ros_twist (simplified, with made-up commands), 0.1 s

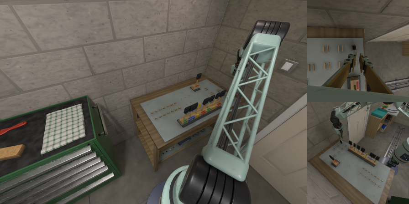R 455 -955 167, -19 -17 -97, -97 18 16, 14. Base. Camera 52 171 860, 63 -34 -70, -48 -88 0

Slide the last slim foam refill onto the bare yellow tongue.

twist: {linear: {x: -0.013, y: -0.117, z: -0.107}, angular: {x: 0.40, y: -0.30, z: 0.33}}
gripper: {position: 0.014}
cmd_vel: {linear: {x: 0.000, y: 0.000}, angular: {z: 0.00}}
